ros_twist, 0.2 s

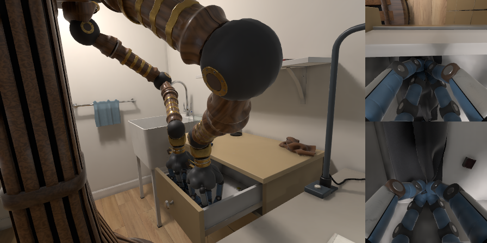R 374 -268 36, 6 -4 -100, 70 -71 7, 5, tips 0 -14 180, 11 2 181, 0 11 182, -10 2 179. L 374 -78 37, 7 3 -100, 71 70 8, 0, tips 0 9 181, 12 -1 181, 2 -10 184, -12 1 182. Base. Camera 0 -781 494, 48 86 -18, 86 -50 -7

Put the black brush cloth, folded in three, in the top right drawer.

right_twist: {linear: {x: -0.009, y: -0.001, z: -0.003}, angular: {x: 0.00, y: 0.19, z: 0.00}}
right_gripper: {position: 0.000}
right_thumb: {thumb_x: 0.000, thumb_y: 0.000, thumb_z: 0.000}
right_index: {index_x: 0.000, index_y: 0.000, index_z: 0.000}
right_middle: {middle_x: 0.000, middle_y: 0.000, middle_z: 0.000}
right_ring: {ring_x: 0.000, ring_y: 0.000, ring_z: 0.000}
left_twist: {linear: {x: -0.014, y: 0.000, z: -0.003}, angular: {x: 0.00, y: 0.19, z: 0.04}}
left_gripper: {position: 0.000}
left_thumb: {thumb_x: 0.000, thumb_y: 0.000, thumb_z: 0.000}
left_index: {index_x: 0.000, index_y: 0.000, index_z: 0.000}
left_middle: {middle_x: 0.000, middle_y: 0.000, middle_z: 0.000}
left_ring: {ring_x: 0.000, ring_y: 0.000, ring_z: 0.000}
cmd_vel: {linear: {x: 0.000, y: 0.000}, angular: {z: 0.00}}
